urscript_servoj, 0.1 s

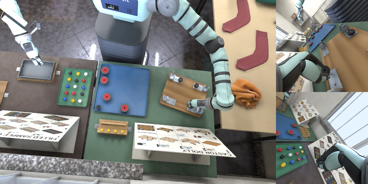R joints 47 104 -43 124 105 -35 13, 470 -298 219, 14 10 -98, 81 57 17, 0, tips 12 34 104, 18 42 105, 4 41 105. L joints 30 69 -15 62 143 -108 -61, 453 497 60, 0 -1 -100, -15 99 -1, 11, tips 13 -23 104, 12 -56 105, 5 -37 53. Torso joints 208. Base. Camera 794 206 1065, -33 -2 -94, -22 97 6
servoj([0.8277, 1.8110, -0.7420, 2.1582, 1.8284, -0.6151, 0.2266]) # right
rq_move(255) # right
set_thumb([0.012, 0.034, 0.104]) # right
set_index([0.018, 0.042, 0.105]) # right
set_middle([0.004, 0.041, 0.105]) # right
servoj([0.5299, 1.2105, -0.2589, 1.0768, 2.4965, -1.8935, -1.0636]) # left
rq_move(221) # left
set_thumb([0.013, -0.023, 0.104]) # left
set_index([0.012, -0.056, 0.105]) # left
set_middle([0.005, -0.037, 0.053]) # left
set_torso([0.208])
set_base([0.000, 0.000, 0.0000])

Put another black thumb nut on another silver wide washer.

servoj([0.8274, 1.8121, -0.7421, 2.1588, 1.8287, -0.6144, 0.2261]) # right
set_thumb([0.013, 0.038, 0.103]) # right
set_index([0.017, 0.039, 0.105]) # right
set_middle([0.004, 0.040, 0.105]) # right
servoj([0.5257, 1.2079, -0.2578, 1.0771, 2.4830, -1.8854, -1.0698]) # left
rq_move(255) # left
set_thumb([0.014, -0.035, 0.102]) # left
set_index([0.014, -0.046, 0.103]) # left
set_base([0.000, 0.000, -0.0002])
